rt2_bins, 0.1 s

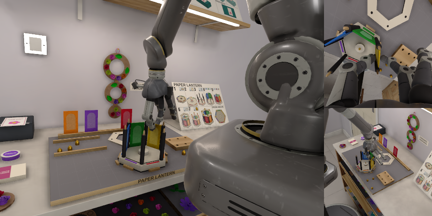R 466 -152 137, 1 -10 -99, 16 -98 10, 12, tips 0 -19 175, 30 109 169, 0 16 177, -30 109 169. Base. Camera 38 386 351, 58 -78 -21, -78 -61 10

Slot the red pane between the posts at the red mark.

0 129 128 135 128 128 128 229 128 128 128 128 130 126 128 128 128 128 129 127 128 128 128
